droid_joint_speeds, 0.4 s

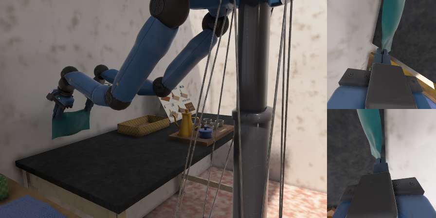R joints -13 37 74 -7 -80 -77, 739 -94 1017, 52 0 -86, 86 -1 52, 2. L joints -12 36 74 -6 -80 -80, 741 103 1017, 52 -1 -85, -85 1 -52, 6. Torso joints 737. Base. Camera -264 903 1255, 47 -86 -18, -88 -47 -3

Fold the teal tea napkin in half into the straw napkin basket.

[0.03, 0.00, 0.00, 0.01, 0.06, -0.05, 1.00, -0.03, 0.00, 0.00, -0.03, 0.05, 0.06, 0.92, 0.000, 0.000, 0.000, 0.000]
